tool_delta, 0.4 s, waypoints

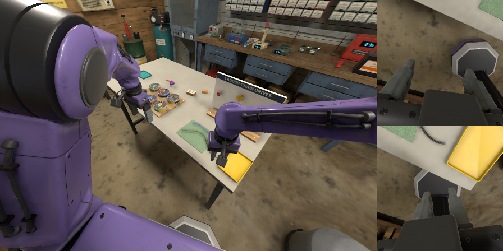R 111 436 234, 0 100 0, 99 0 -11, 28. L -208 388 411, -1 100 0, 85 0 -53, 83. Base. Camera 1394, 0 74 67, 100 0 0

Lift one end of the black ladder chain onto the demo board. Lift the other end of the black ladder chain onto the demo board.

R538508529500500454500 L576556544500501558445 B500500500
